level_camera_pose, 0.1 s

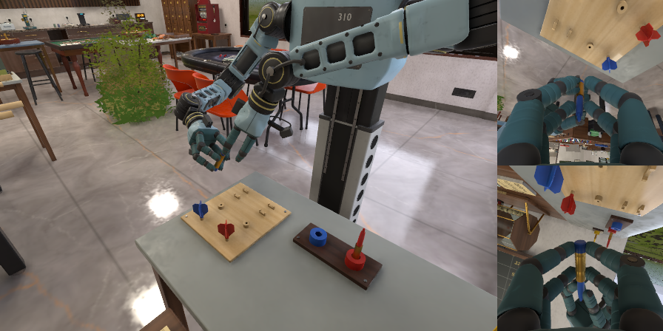R -84 341 569, 45 36 -81, 77 30 56, 8, tips 19 -11 131, 19 12 130, -19 13 130, -19 -11 131. L -40 302 554, -45 88 17, -24 6 -97, 8, tips 19 12 131, 19 -11 131, -19 -14 131, -19 13 131. Base. Camera 487, -1 53 85, 100 2 0
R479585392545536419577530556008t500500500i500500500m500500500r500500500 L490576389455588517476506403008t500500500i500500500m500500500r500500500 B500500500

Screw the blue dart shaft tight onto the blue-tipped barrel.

R479585392545536419577530556000t500514494i500475486m500475485r500525486 L490575390454587516500518402015t500503500i500496500m500498500r500504500
